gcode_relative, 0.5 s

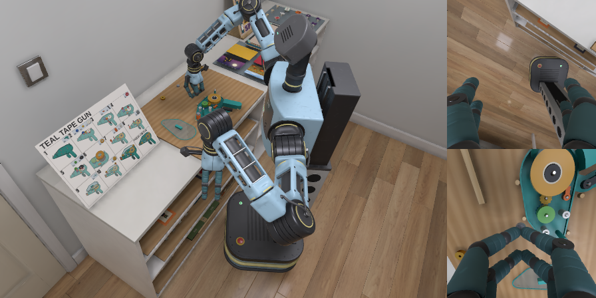R 431 -322 90, 1 0 -100, -78 63 -1, 0, tips 19 -9 130, 19 6 130, -19 6 130, -19 -5 130. L 302 330 297, 0 0 -100, 0 -100 0, 112, tips 19 66 131, 19 -66 131, -19 -66 131, -19 66 131. Base. Camera 287 893 1064, -1 -66 -75, -100 -5 6

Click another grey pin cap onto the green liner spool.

T1 G91 G1 X-25.2 Y11.3 Z-4.8 A0.0 B0.0 C-6.1 S0.0
